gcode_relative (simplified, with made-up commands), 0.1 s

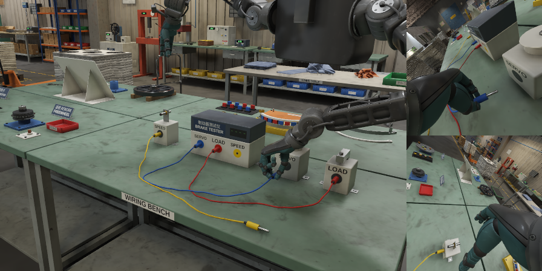R 363 -460 391, 8 3 -100, -42 -91 -6, 96, tips 15 -12 123, 21 106 124, 4 106 125, -13 107 122. L 347 113 61, 0 -1 -100, -30 95 -1, 8, tips 14 -35 125, 23 -59 126, 6 -57 125, -11 -43 56. Base. Camera 1196 766 536, -61 -72 -32, -77 64 1

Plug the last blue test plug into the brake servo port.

T2 G91 G1 X-0.7 Y-1.1 Z-0.2 A0.0 B0.7 C0.4 S0.0
